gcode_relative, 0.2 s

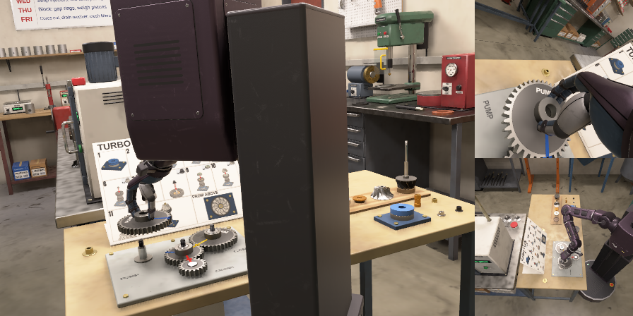R 349 -250 137, 0 0 -100, 97 -22 0, 36, tips 14 14 105, 21 63 105, 5 62 105, -9 36 47, -19 35 43. Base. Camera -259 560 475, 39 -89 -22, -92 -39 -8

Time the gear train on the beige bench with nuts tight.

G91 G1 X0.0 Y0.0 Z0.0 A0.0 B0.0 C0.0 S20.5
